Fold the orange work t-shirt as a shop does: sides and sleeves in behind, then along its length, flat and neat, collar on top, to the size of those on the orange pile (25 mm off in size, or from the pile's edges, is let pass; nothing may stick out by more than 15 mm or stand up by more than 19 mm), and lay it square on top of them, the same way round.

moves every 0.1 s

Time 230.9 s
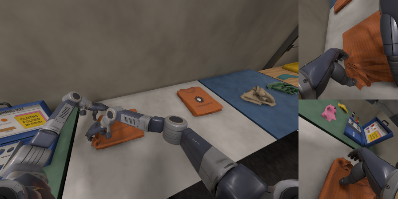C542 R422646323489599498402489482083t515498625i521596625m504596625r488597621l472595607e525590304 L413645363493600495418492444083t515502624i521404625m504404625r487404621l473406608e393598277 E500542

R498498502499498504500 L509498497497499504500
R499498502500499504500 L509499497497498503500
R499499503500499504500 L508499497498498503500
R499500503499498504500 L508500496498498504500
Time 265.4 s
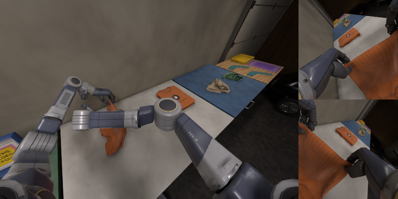C542 R459620333505599514570487570003t518542622i521561626m504560625r488555622l472556609e515567305 L431620373515599501416514448003t516458622i521440626m504441625r487445622l473444609e397592287 E500542

R502480498e499482499 L502480498e501481501
R502480499e499482499 L502480498e501480501
R501479499e499480499 L501479499e501478501
R501478499e499478499 L501477499e501477502
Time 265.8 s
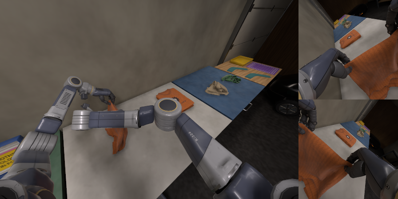C542 R459620333505599514570487570003t518542622i521561626m504560625r488555622l472556609e515568305 L431620373515599501416514448003t516458622i521440626m504441625r487445622l473444609e397592287 E500542

R501478498e499478499 L501477499e501478502
R501479498e499480499 L501479498e501480502
R502480498e499481499 L501480498e501480501
R502480499e499481499 L501480499e501479501
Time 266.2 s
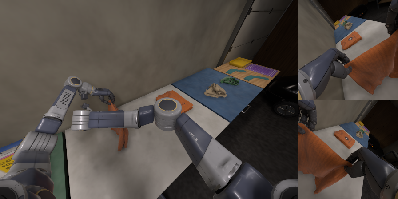C542 R459620333505599514570487570003t518542622i521561626m504560625r488555622l472556609e515569305 L431620373515599501416514448003t516458622i521440626m504441625r487445622l473444609e397593287 E500542

R502479499e499480499 L501478499e501478502
R501479499e499480499 L501478499e501479502
R501479498e499481499 L501479499e501480502
R501481498e499482499 L502482498e501481501
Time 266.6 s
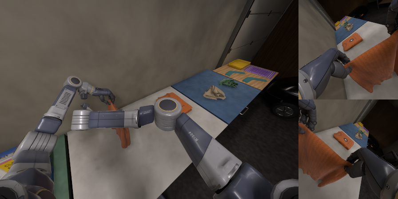C542 R459620333505599514570487570003t518542622i521561626m504560625r488555622l472556609e515568305 L431620373515599501416514448003t516458622i521440626m504441625r487445622l473444609e397592287 E500542

R502481498e499481499 L502481498e501480501
R502483499e499482499 L501482498e502481501
R502487499e499485499 L501486499e502483501
R501493498e498491499 L501492499e502490501
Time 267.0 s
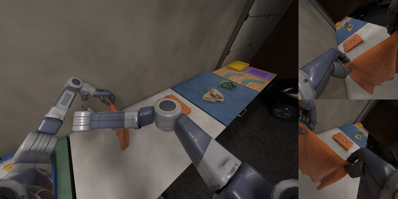C542 R459622333505599514570487570003t518542622i521561626m504560625r488555622l472556609e515569305 L431622373515599501416514448003t516458622i521440626m504441625r487445622l473444609e397593287 E500542

R501497498
hold
hold
hold
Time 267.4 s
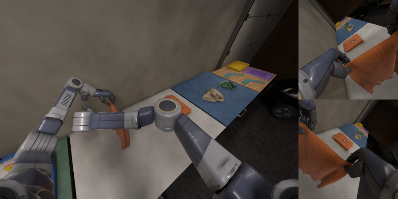C542 R459622333505599514570487570003t518542622i521561626m504560625r488555622l472556609e515568305 L431622373515599501416514448003t516458622i521440626m504441625r487445622l473444609e398592287 E500542

hold
hold
hold
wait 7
R502499499
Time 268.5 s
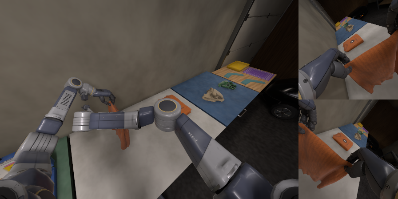C542 R459622333505599514570487570003t518542622i521561626m504560625r488555622l472556609e515568305 L431622373515599501416514448003t516458622i521440626m504441625r487445622l473444609e398592287 E500542

R505498500501499500500 L503498499501499500500
R508498501501498499500 L505498499501497499500
R510498502501497499500 L506498499501496499500
R510498503502497499500 L505498498501496499500
